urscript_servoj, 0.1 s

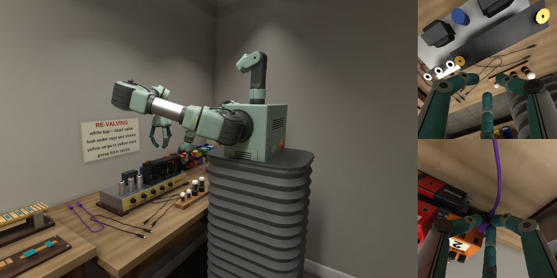R joints 100 33 -120 98 -124 68 147, 589 -188 86, 34 -2 -94, 6 100 0, 12, tips 0 -18 145, 13 6 144, -4 9 144. L joints 110 32 -95 107 -108 110 -48, 454 123 265, 0 0 -100, 4 -100 0, 31, tips 0 24 147, 20 -12 146, -20 -12 146. Torso joints 422. Base. Camera -317 886 482, 54 -82 -17, -84 -55 1
servoj([1.7503, 0.5703, -2.1020, 1.7136, -2.1704, 1.1786, 2.5706]) # right
rq_move(233) # right
set_thumb([0.000, -0.018, 0.145]) # right
set_index([0.013, 0.006, 0.144]) # right
set_middle([-0.004, 0.009, 0.144]) # right
servoj([1.9166, 0.5537, -1.6623, 1.8731, -1.8828, 1.9143, -0.8460]) # left
rq_move(199) # left
set_thumb([0.000, 0.024, 0.147]) # left
set_index([0.020, -0.012, 0.146]) # left
set_middle([-0.020, -0.012, 0.146]) # left
set_torso([0.422])
set_base([0.000, 0.000, 0.0000])

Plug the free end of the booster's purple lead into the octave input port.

servoj([1.7499, 0.6012, -2.1191, 1.8152, -2.3268, 1.1536, 2.6713]) # right
rq_move(235) # right
set_thumb([0.000, -0.017, 0.145]) # right
set_index([0.014, 0.005, 0.144]) # right
set_middle([-0.003, 0.008, 0.143]) # right
servoj([1.9162, 0.5535, -1.6629, 1.8716, -1.8830, 1.9143, -0.8473]) # left
rq_move(198) # left
set_index([0.021, -0.012, 0.147]) # left
set_middle([-0.021, -0.012, 0.147]) # left
set_base([0.000, 0.000, 0.0002])
